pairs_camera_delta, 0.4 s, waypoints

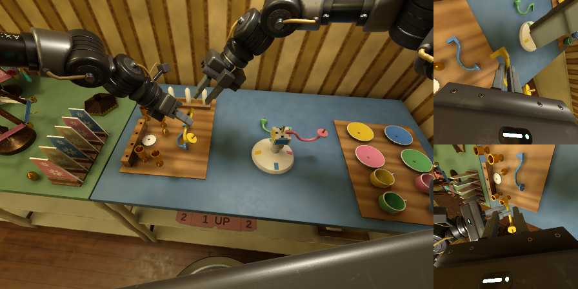R -40 -136 574, -60 55 58, 79 29 54, 30. L -88 -71 600, 60 39 70, 63 31 -71, 9. Base. Camera 1378, 0 -60 -80

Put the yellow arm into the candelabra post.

R: position x=-30 y=+32 z=+33 rotation rx=+2.0 ry=+2.4 rz=+3.9 | L: position x=+0 y=-1 z=+0 grip=-8
